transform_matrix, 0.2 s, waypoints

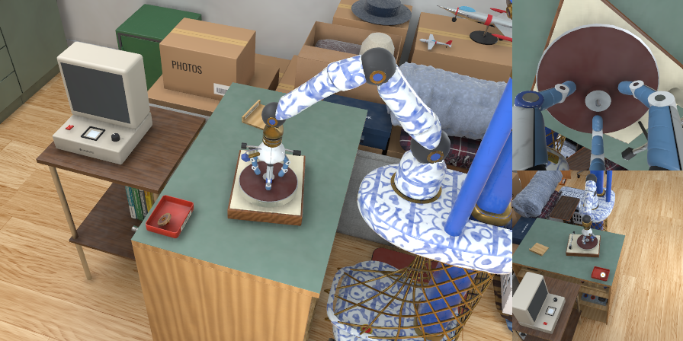R 518 104 941, 1 0 -100, 24 -97 0, 70, tips 0 -44 146, 37 21 146, -37 21 147. Base. Camera 227 1250 2070, 21 -70 -68, -95 -31 3
matrix: 0.971 0.240 0.010 0.518 0.240 -0.971 0.000 0.104 0.009 0.002 -1.000 0.941; gripper: 0.070; thumb: 0.000 -0.044 0.146; index: 0.037 0.021 0.146; middle: -0.037 0.021 0.147
base: 0.000 0.000 0.000

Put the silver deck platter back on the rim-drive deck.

matrix: 0.971 0.240 0.010 0.518 0.240 -0.971 0.000 0.104 0.010 0.002 -1.000 0.941; gripper: 0.080; thumb: 0.000 -0.048 0.146; index: 0.041 0.024 0.146; middle: -0.041 0.024 0.147
